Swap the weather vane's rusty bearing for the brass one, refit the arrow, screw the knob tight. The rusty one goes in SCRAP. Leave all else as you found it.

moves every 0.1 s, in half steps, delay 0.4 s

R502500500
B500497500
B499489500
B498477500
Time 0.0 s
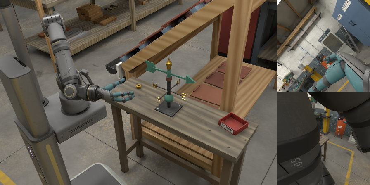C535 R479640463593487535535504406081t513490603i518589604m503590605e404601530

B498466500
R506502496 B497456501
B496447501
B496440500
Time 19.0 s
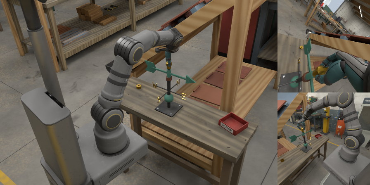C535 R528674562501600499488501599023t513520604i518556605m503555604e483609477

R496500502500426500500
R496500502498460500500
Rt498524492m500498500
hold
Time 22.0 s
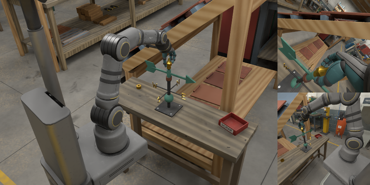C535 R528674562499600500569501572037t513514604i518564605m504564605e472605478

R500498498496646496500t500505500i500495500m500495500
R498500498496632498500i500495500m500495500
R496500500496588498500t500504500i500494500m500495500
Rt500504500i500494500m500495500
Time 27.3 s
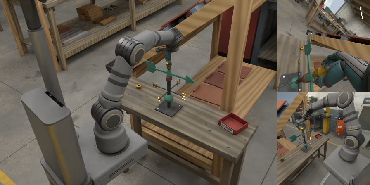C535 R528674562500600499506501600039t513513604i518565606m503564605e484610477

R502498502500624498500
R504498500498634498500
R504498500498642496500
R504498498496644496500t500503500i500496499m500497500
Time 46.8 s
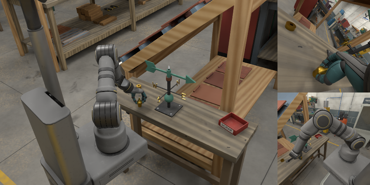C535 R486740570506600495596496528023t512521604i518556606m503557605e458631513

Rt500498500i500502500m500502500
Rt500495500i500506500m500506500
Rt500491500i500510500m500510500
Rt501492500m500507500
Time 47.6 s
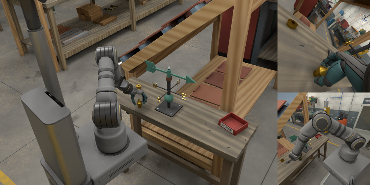C535 R486742570507600494596495528041t512513604i518566606m503567606e457634515

R502498500500502500500
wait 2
R502496498
R500476498500498500500
R500452498
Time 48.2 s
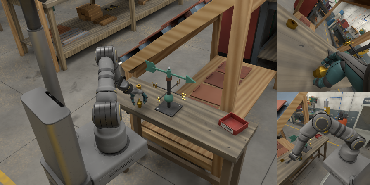C535 R486742570507600493596495528046t513510604i518569606m503568606e457634515

R500420498
R502396498
R508374498
R512362497
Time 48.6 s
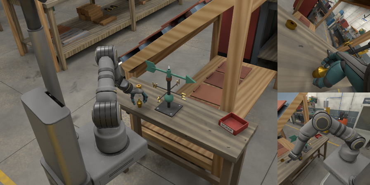C535 R486740570507600493596495528046t513510604i518569606m503568606e457633515

R516352495
R518346493
R520342493
R524342493500498500500
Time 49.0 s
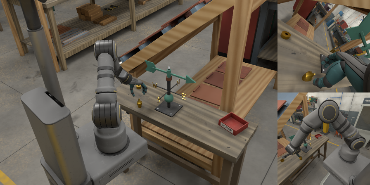C535 R487722570508600494596495528046t513510604i518569606m503568606e458623508

R539350490500492502500
R561360484502482504500
R594392476502466506500
R620424469504452506500
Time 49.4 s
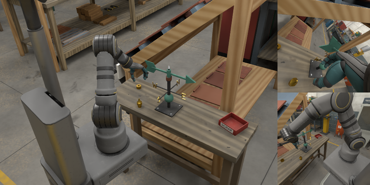C535 R489696569507600494596495528046t513510604i518569606m503568606e460612495

R636466466503444508500
R638492464503442508500
R624508470504446506500
R606512474506454504500
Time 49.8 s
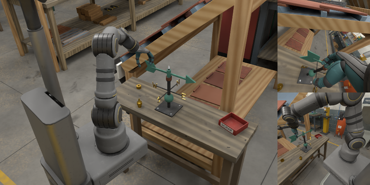C535 R500674567505600495592497540046t513510604i518569606m503568606e462606483

R579510481504466502500
R557508485504476502500
R533504492502486500500
hold
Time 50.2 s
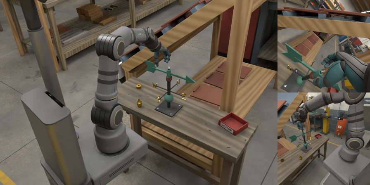C535 R522673562501600498574500567046t513510604i518569606m503568606e467604476

hold
hold
hold
hold
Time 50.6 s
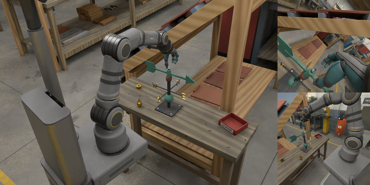C535 R531674560500600501565499576046t513510604i518569606m503568606e472605476

R496518504
R490536507t500504500i499497500m500497500
R487554511t500506500i499495500m500495500
R489558509t500506500m500494500
R492554505t500505500i500494500m500494500
R496542502t500504500i500493500m500494500
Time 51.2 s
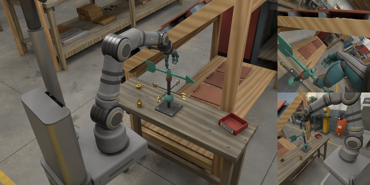C535 R531676560500600500564499576046t513510604i518569606m503568606e473605476

R500526500t500504500i500493500m500494500
Rt500504500i500493500m500494500
Rt500504500i500493500m500494500
Rt500504500i500493500m500494500
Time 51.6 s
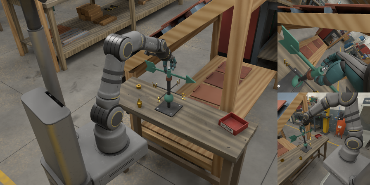C535 R529685561501600500564499577033t513516604i518562606m503561606e474606479

Rt500505500i500497499m500494499
Rt500505500i500499499m500494500
Rt500501500i500495499m500499500
Rt500506498i500491498m501498498
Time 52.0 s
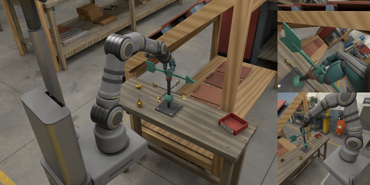C535 R529687561501600500564499577020t513521605i518554606m503554606e475607480

Rt500511496i499488496m501496497
Rt501512496
Rt501513496i499488496m500495498
Rt501515496i500487496
R500486498m500494498
R500466498t501514496i499488496m500495498
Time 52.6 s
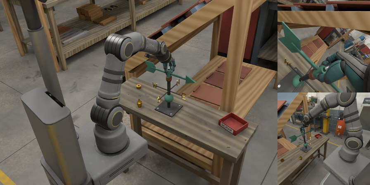C535 R529687562501600500564499577015t513523604i518552606m503550605e475607480

R500442498i498487495
R500424498t502515495
R500416498
R502410496m501494497
R509420485500510502500t501512497i500489496m501495498
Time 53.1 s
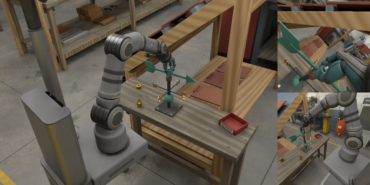C535 R529686562500600500564499576014t513524604i519551606m503550605e474607480

R520442461500530502500t501514496i500488496
R532466440500550502500t501510497i500491497m501496498
R539484422500562500500t501513496i499490496
R543496417500568500500t502514496i499489496m500495498
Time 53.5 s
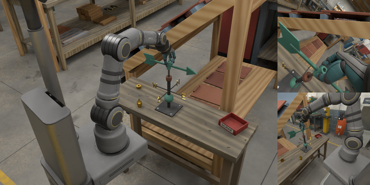C535 R529673562501600500564499577014t513524604i517551606m503550605e472605476

R545502413500572500500t502516495
R545506413498572500500
R545506413498572500500i498489496
R545506413498572500500
